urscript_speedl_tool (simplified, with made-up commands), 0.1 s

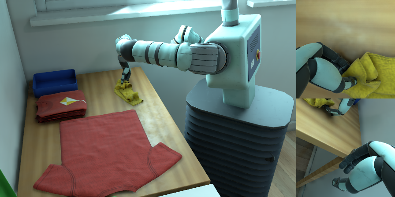R 92 691 1442, 0 100 0, -99 0 14, 19, tips 13 24 105, 18 56 105, 4 55 105. L -129 735 1319, -28 71 -65, -28 -71 -65, 6, tips 12 -29 104, 17 -47 105, 3 -48 105. Base. Camera 1536, 0 53 85, 100 0 0

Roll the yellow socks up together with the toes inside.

right: speedl(in_tool([-0.005, -0.002, 0.001, 0.00, 0.00, 0.00]), a=5)
right: rq_move(194)
right: set_thumb([0.000, 0.000, 0.000])
right: set_index([0.000, 0.000, 0.000])
right: set_middle([0.000, 0.000, 0.000])
left: speedl(in_tool([0.000, 0.033, -0.027, 0.65, 0.16, -0.15]), a=5)
left: rq_move(255)
left: set_thumb([0.000, 0.000, 0.000])
left: set_index([0.000, 0.000, 0.000])
left: set_middle([0.000, 0.000, 0.000])
set_base([0.000, 0.000, 0.00])
